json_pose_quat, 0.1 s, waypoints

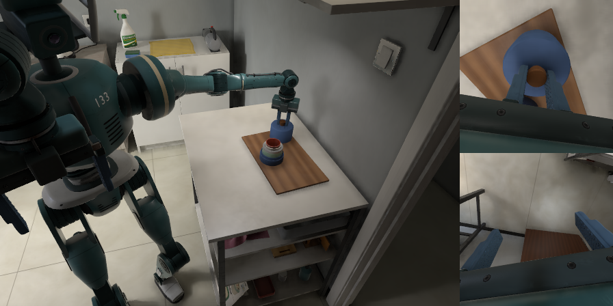R 404 -100 489, 0 0 -100, 0 100 0, 110. L 109 782 96, -1 0 -100, 87 50 0, 27. Base. Camera 768 -99 812, -58 50 -64, 65 76 0
{"right": {"position": [0.404, -0.100, 0.489], "rotation": [0.000, 0.000, -1.000, 0.000], "gripper": 0.110}, "left": {"position": [0.109, 0.782, 0.096], "rotation": [0.002, -0.501, -0.865, 0.001], "gripper": 0.027}, "base": [0.000, 0.000, 0.000]}

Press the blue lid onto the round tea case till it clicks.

{"right": {"position": [0.404, -0.101, 0.489]}, "left": {"position": [0.117, 0.766, 0.168], "rotation": [0.006, -0.502, -0.865, -0.001], "gripper": 0.015}}
